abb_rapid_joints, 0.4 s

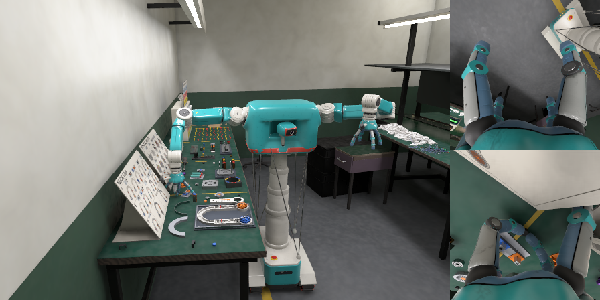R joints 32 93 -64 86 -81 56 6, 343 -622 803, 0 0 -100, -99 13 0, 8, tips 0 -10 111, 87 0 115, 0 11 111, -88 0 115. L joints 65 81 -39 114 -78 106 -40, 394 359 1072, 0 0 -100, 0 -100 0, 126, tips 0 73 123, 73 0 123, 0 -73 123, -73 0 123. Torso joints 440. Base. Camera 1865 -401 1516, -96 3 -30, 3 100 -2
T_ROB_R: MoveAbsJ [32.4,93.5,-64.0,85.8,-80.6,56.1,6.4], vmax, fine, tool0;
T_ROB_R: g_MoveTo 7.9;
T_ROB_R: Set_thumb [0.0,-10.4,111.3];
T_ROB_R: Set_index [87.3,0.0,115.5];
T_ROB_R: Set_middle [0.0,11.0,111.4];
T_ROB_R: Set_ring [-87.9,0.0,115.2];
T_ROB_L: MoveAbsJ [64.5,80.6,-39.0,113.7,-78.0,106.2,-39.9], vmax, fine, tool0;
T_ROB_L: g_MoveTo 126.1;
T_ROB_L: Set_thumb [0.0,72.7,123.1];
T_ROB_L: Set_index [72.8,0.0,123.1];
T_ROB_L: Set_middle [0.0,-72.8,123.1];
T_ROB_L: Set_ring [-72.8,0.0,123.1];
Set_torso [439.9];
Set_base [0.0,0.0,0.0];

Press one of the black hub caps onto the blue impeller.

T_ROB_R: MoveAbsJ [34.4,98.8,-61.8,89.9,-78.1,60.4,6.9], vmax, fine, tool0;
T_ROB_R: g_MoveTo 0.0;
T_ROB_R: Set_thumb [0.0,-6.6,108.9];
T_ROB_R: Set_index [81.8,0.0,119.1];
T_ROB_R: Set_middle [0.0,5.0,107.8];
T_ROB_R: Set_ring [-83.0,0.0,118.2];
